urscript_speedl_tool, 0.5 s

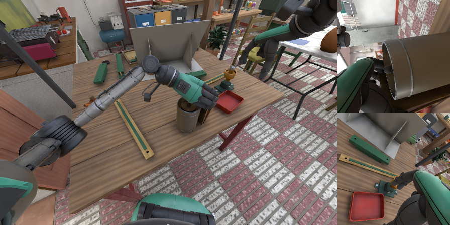R 283 211 374, 2 100 -1, -20 1 98, 85, tips 15 -3 125, 24 97 126, 7 97 125, -10 41 66, -21 39 60. L 121 305 323, 68 60 42, -53 1 85, 75, tips 15 -3 124, 21 -94 125, 4 -91 125, -13 -91 122, -27 -88 110. Base. Head 9 40. Camera 426, -2 77 64, 100 3 0

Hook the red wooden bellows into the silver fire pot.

speedl(in_tool([0.000, 0.000, 0.000, 0.00, 0.00, 0.00]), a=5) # right
rq_move(27) # right
set_thumb([0.000, 0.000, 0.000]) # right
set_index([0.000, 0.000, 0.000]) # right
set_middle([0.000, 0.000, 0.000]) # right
set_ring([0.000, 0.000, 0.000]) # right
set_little([0.000, 0.000, 0.000]) # right
speedl(in_tool([0.000, 0.001, -0.002, 0.00, 0.00, 0.00]), a=5) # left
rq_move(51) # left
set_thumb([-0.003, 0.067, 0.004]) # left
set_index([0.000, -0.043, 0.000]) # left
set_middle([0.000, -0.026, 0.002]) # left
set_ring([0.000, -0.014, 0.001]) # left
set_little([0.000, -0.003, -0.001]) # left
set_base([0.000, 0.000, 0.000])
set_head([0.00, 0.00])
